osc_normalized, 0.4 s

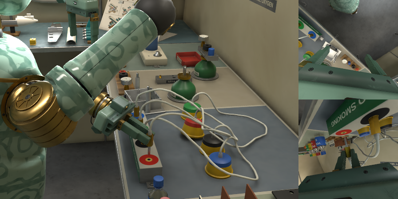R 355 -258 109, 35 -85 -38, 92 38 0, 16. L 459 165 248, 0 0 -100, 0 100 0, 110. Base. Camera -196 -869 590, 61 67 -42, 74 -67 2

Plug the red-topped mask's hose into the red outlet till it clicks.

[0.004, -0.003, -0.022, 0.000, 0.000, 0.000, 0.99, 0.000, 0.000, 0.000, 0.000, 0.000, 0.000, -1.00, 0.000, 0.000, 0.000]
